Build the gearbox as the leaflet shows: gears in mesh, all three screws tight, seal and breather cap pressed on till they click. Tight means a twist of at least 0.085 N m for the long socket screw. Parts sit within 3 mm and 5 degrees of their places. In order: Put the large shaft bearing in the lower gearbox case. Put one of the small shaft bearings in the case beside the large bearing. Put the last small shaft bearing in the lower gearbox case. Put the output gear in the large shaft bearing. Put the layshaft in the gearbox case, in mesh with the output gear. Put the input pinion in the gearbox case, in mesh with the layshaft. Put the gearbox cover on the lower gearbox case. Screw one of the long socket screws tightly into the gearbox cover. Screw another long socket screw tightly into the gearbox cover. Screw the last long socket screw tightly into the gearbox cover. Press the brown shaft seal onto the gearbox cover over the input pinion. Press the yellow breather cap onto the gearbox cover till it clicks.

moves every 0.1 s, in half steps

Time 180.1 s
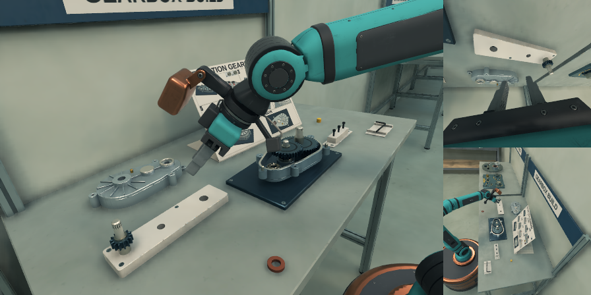C526 R478564360435575511484500401038

R378502402499478502500
R380508405499478502500
R384516410499478502500
R397526423499478502500
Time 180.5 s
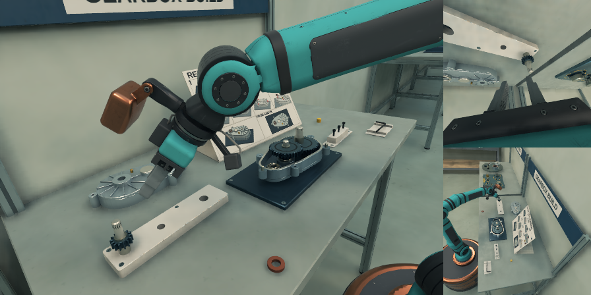C526 R459566345434575504495501400038

R414536438499478502500
R438538459499480502500
R461534475499484502500
R481524488
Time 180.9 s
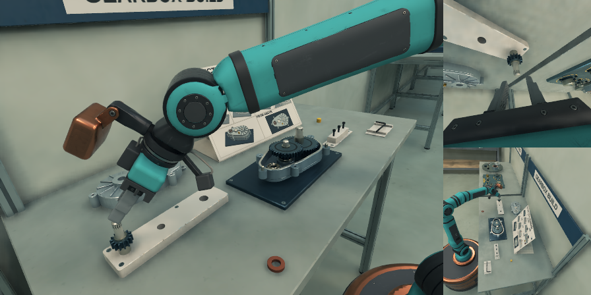C526 R449572339434575497505500400038

R493514496
R498508499
hold
hold
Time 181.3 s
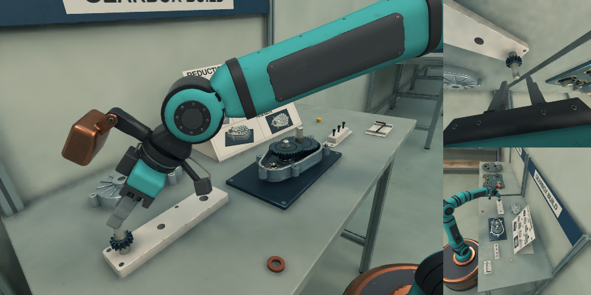C526 R448574338434575496506500400038

R501498498
hold
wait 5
R503496502
hold
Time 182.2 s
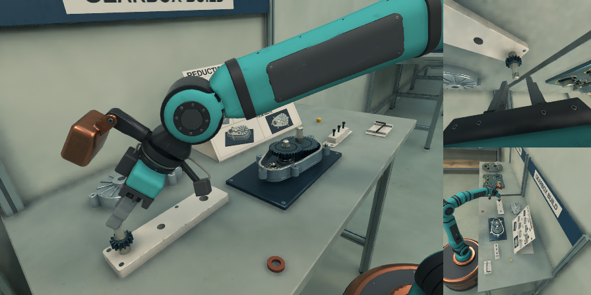C526 R448574338434575496506500400038

hold
R504498500
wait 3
R497506501
R494518501
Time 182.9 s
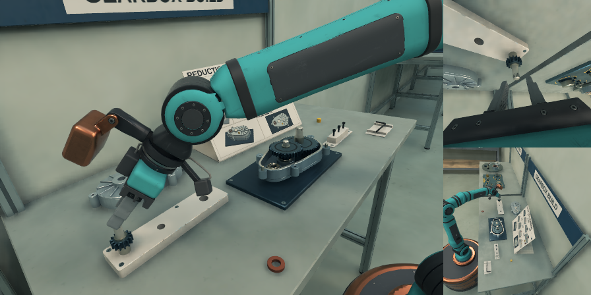C526 R448574338434575496506500400038

R490530501
R488534500
R488530500
R491526499
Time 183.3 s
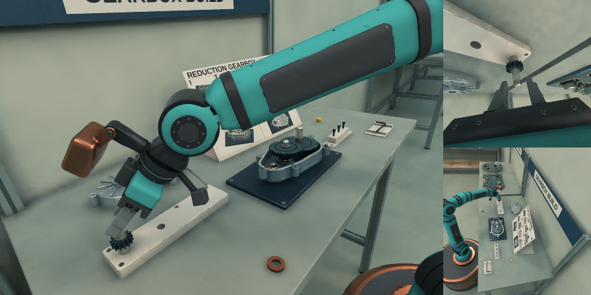C526 R446579339434575496506500400038

R496520500
R498514499
hold
R500502500
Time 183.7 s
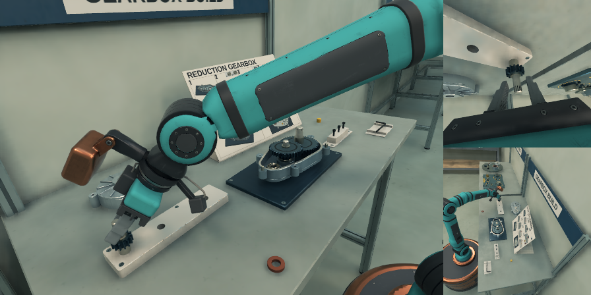C526 R445582338434575496506500400038

hold
hold
hold
R503496499500500500462
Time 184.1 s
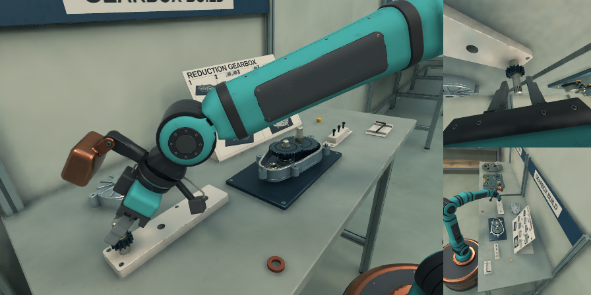C526 R444583338434575496506500400038

hold
hold
hold
R503494499
R504476500
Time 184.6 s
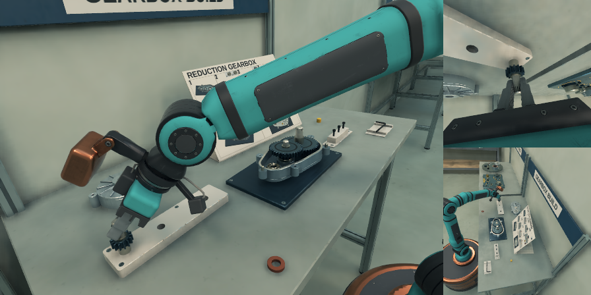C526 R445582338434575496506500400014

R508454505500502500500
R529430521499506502500
R556420542499512502500
R587426564499516502500
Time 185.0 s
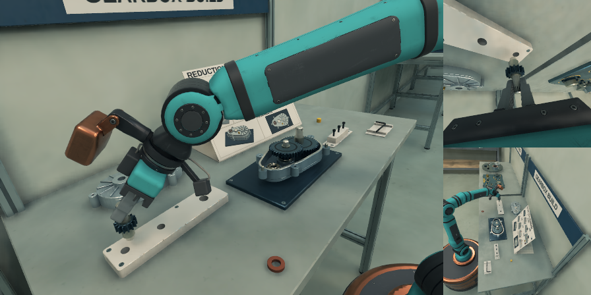C526 R449573342434575498503500400014

R608440580500518500500
R622458588500520500500
R627470592503520499500
R629478595502520501500
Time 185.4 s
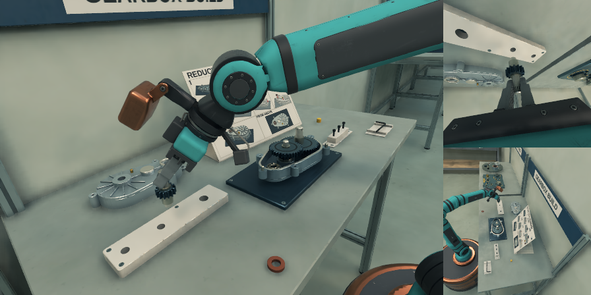C526 R467567355434575505493500400014

R629482595502518501500
R629486595500518500500
R629486595501520498500
R629486595501520498500
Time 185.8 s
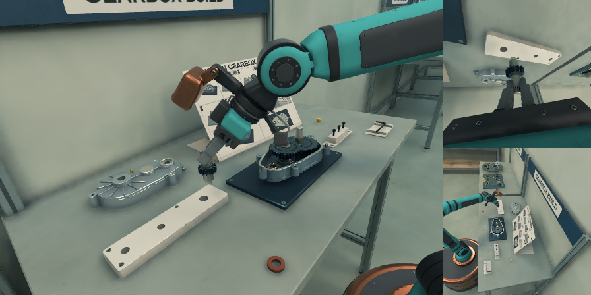C526 R486565370434574511483499401014

R632488595501520498500
R632492595501520498500
R630494594500520500500
R625502591501520498500
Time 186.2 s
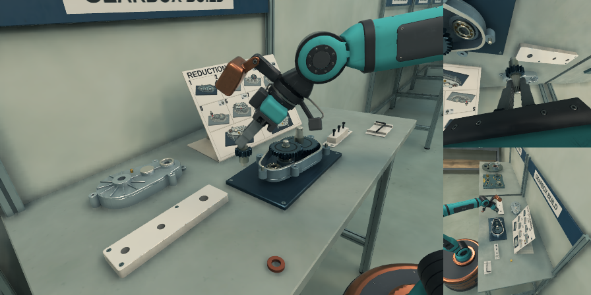C526 R506563384436575517473499404014

R618510586500520500500
R601526573501520498500
R580538557503518499500
R552540538503516499500
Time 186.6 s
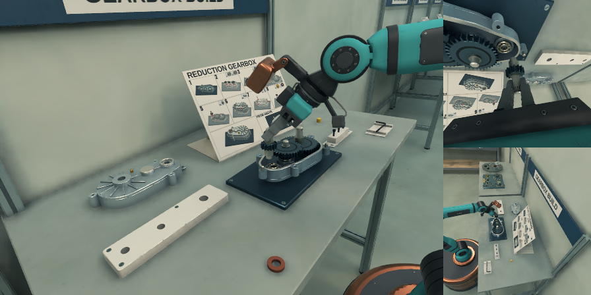C526 R522567395438575524464499407014

R529534521501512498500
R511524509500508500500
R505516503
R502508501
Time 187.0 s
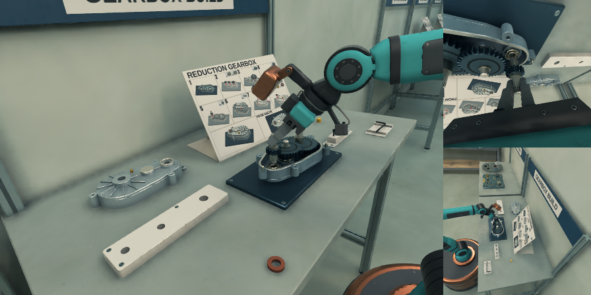C526 R524572397439575527460500409014

hold
R501500498
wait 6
R498498499
hold
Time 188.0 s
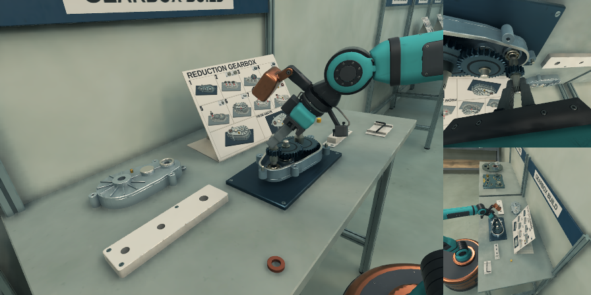C526 R524572397439575527460500409014

hold
R501498498
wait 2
R501502498
R502508497
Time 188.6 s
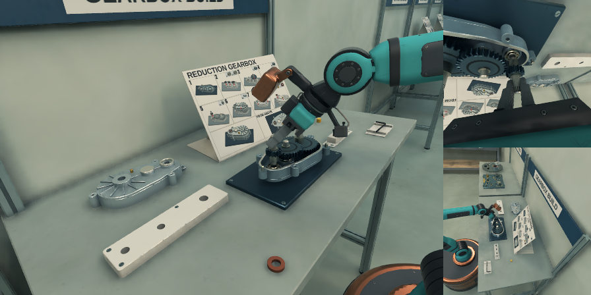C526 R524573397439575527460500409014

R502512497
R503514499
R503510499
hold
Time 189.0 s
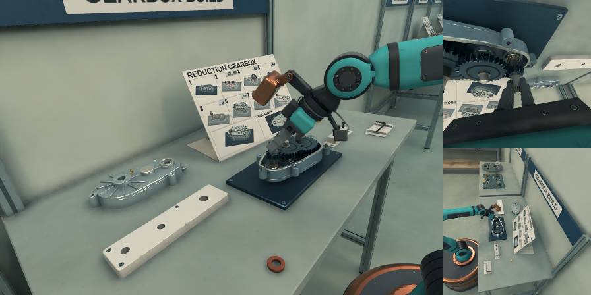C526 R524575397439575527460500409014

hold
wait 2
R501502498
R501506498
R501510498
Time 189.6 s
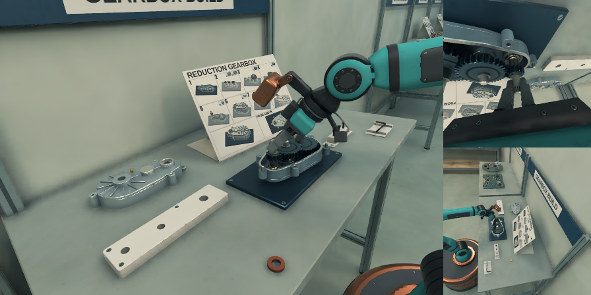C526 R524576397439575527460500409014

R501510498
hold
hold
hold
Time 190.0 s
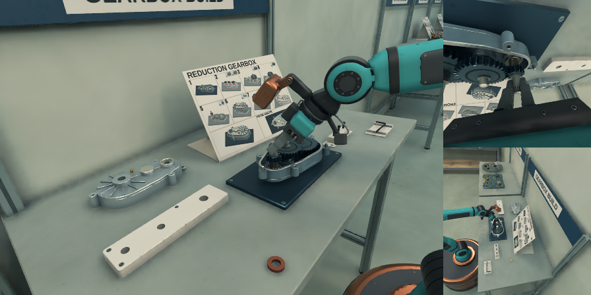C526 R524576397439574527460500409014

R501498498500500500500
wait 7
R501498498500500500536
hold
hold
hold
hold
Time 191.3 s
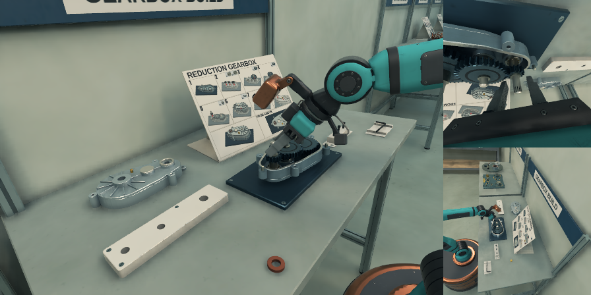C526 R524576397439574527459500409049

hold
R501498498500498500500
R502492497498490496500
R504486493497480493500
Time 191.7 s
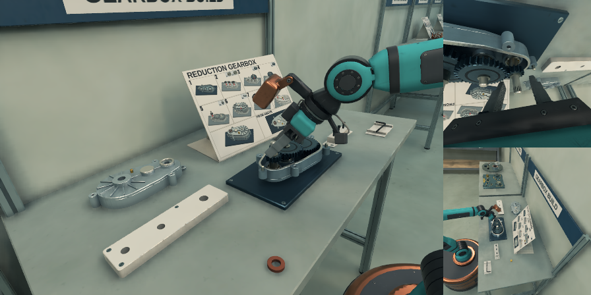C526 R524576397439575525462500408050

R498478492497468489500
R489472491497460489500
R473470490497454489500
R460470492497450489500
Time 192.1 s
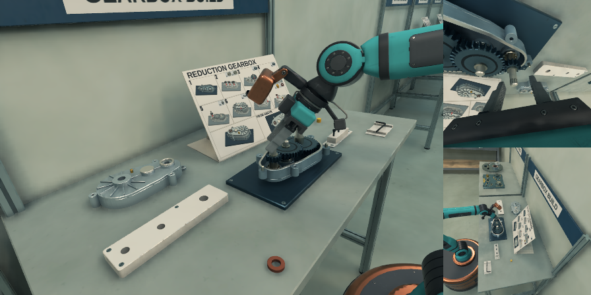C526 R522572395439579512481500402050

R449476494499450487500
R441482496499450487500
R436488497500450486500
R434492499500452486500
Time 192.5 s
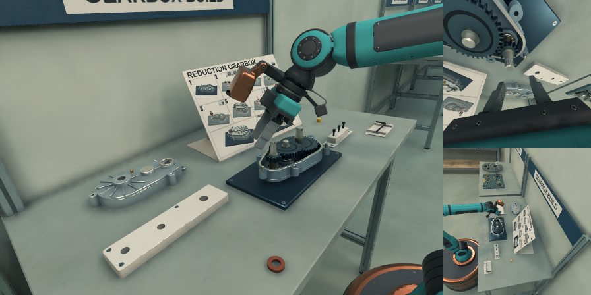C526 R513570395445583496508501400050

R433496501501452487500
R433498501501452487500
R436498500503450488500
R436500500503450488500
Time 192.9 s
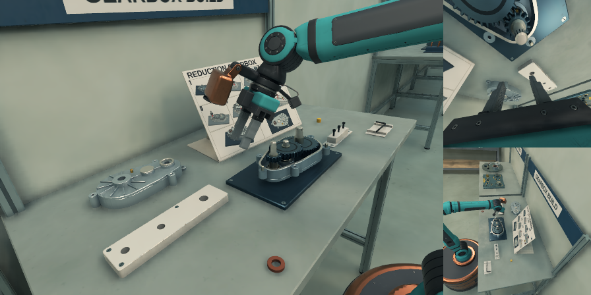C526 R503569395454587484534500406050

R435500502505450489500
R437502503505452489500
R436502504506452490500
R437502503506452490500
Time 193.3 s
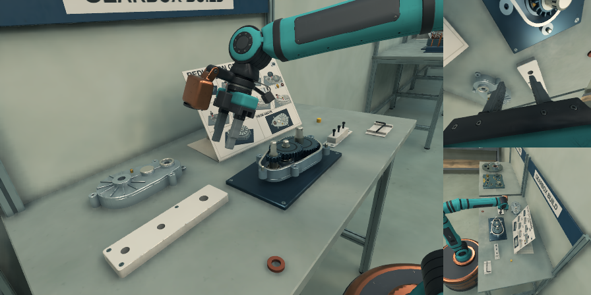C526 R492570396465590475557500418050

R436502504509452489500
R437502505509452489500
R436502507510452492500
R436502507510450492500
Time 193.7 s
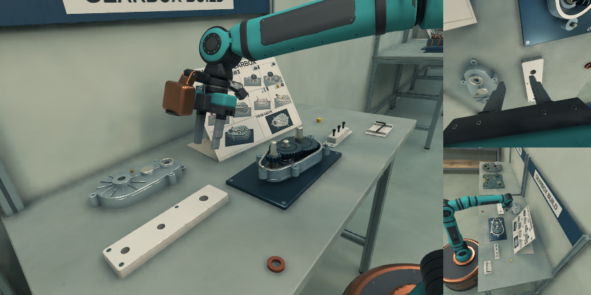C526 R483571397475593473575500433050

R436502507510450492500
R436502507511452493500
R436502507511452493500
R436502507512452496500
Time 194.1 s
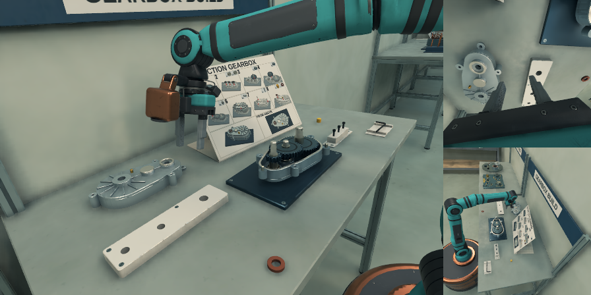C526 R472571398488596474591500458050

R435502509512452496500
R435504509512452496500
R435504509512452496500
R434506511513452499500
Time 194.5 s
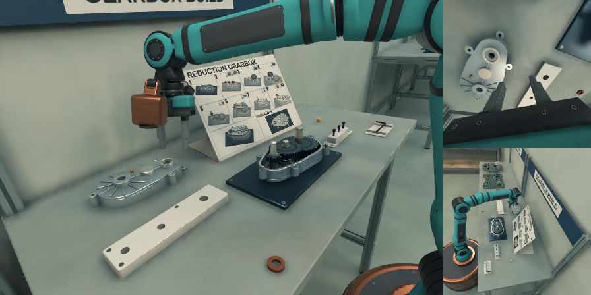C526 R462572400496597478599500483050

R434508511513450499500
R436510512513450501500
R439512511513452501500
R444516510513452501500
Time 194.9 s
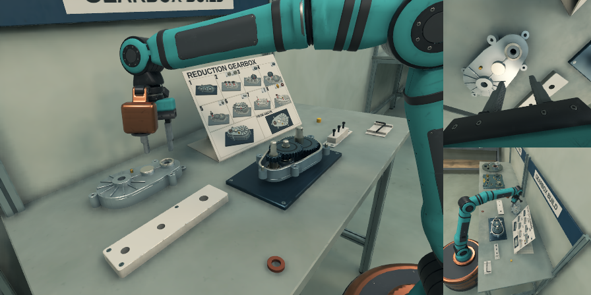C526 R451574401501599485600500510050

R450516509513452501500
R454520509514452504500
R461522509514452504500
R467524508513452506500
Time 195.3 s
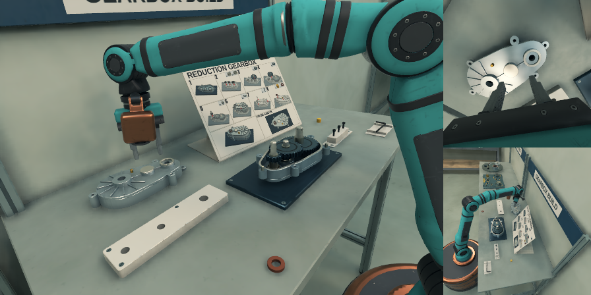C526 R444578403503600493594500535050

R477524507513452506500
R485524505512454507500
R492522505508462505500
R498518503507472504500
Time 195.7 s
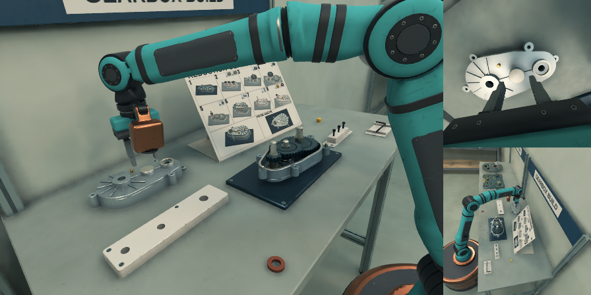C526 R441582404501600499583500556050

R501514503503484502500
R502510501
hold
R503500499
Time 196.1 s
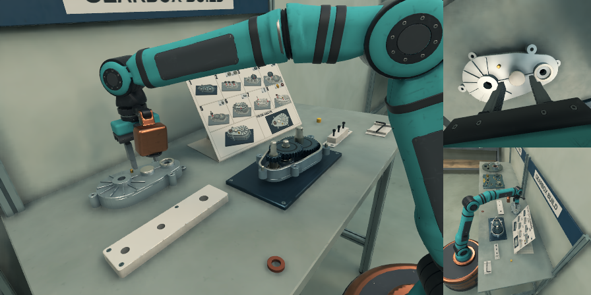C526 R441584404500600500580500561050

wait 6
R504496500
hold
hold
hold
R502496501500500500503
R502500501
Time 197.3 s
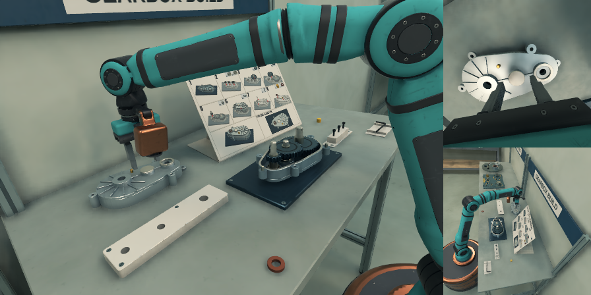C526 R441584404500600500580500560053

R502504501
R502508501
R503510499
R503512499
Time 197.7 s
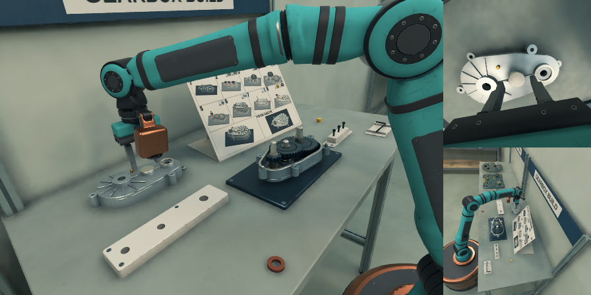C526 R441585404501600500580500560053

R503512499
R503512499
R502512501
R503512499
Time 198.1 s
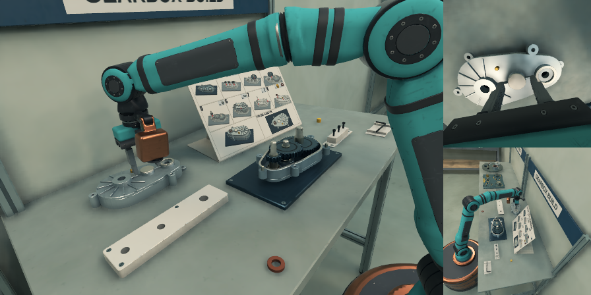C526 R441588404500600500580500560053

R503512499
R503510499
R503506499
R502504501
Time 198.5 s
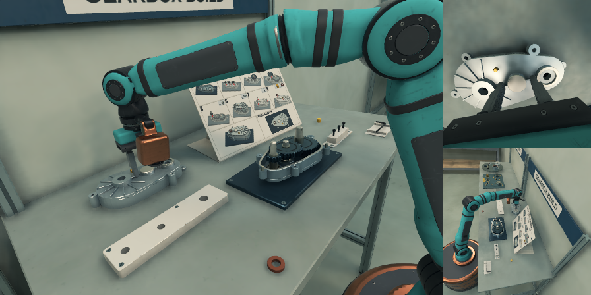C526 R441590404501600500580500560053

hold
R502502501
hold
R504500500
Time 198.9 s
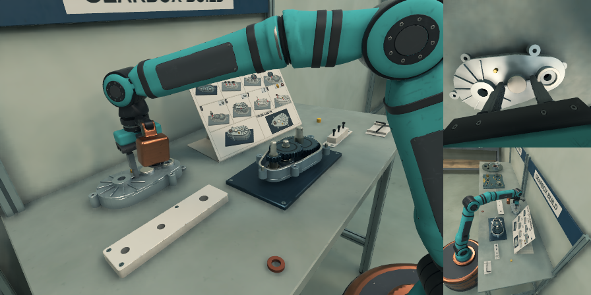C526 R441590404501600500580500560053

R504500500
R504500500
R503502499
hold
R502502501
hold
R503498499
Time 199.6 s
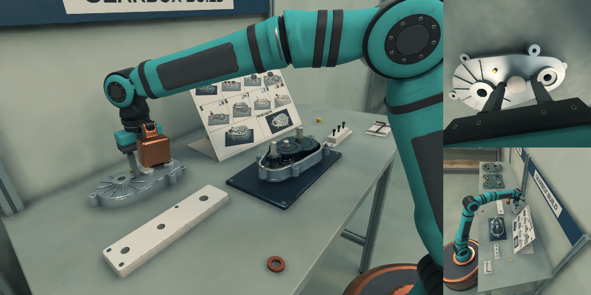C526 R441591404500600500580500560053

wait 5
R502496501
hold
hold
R503496499500500500460
R503496499499500502460
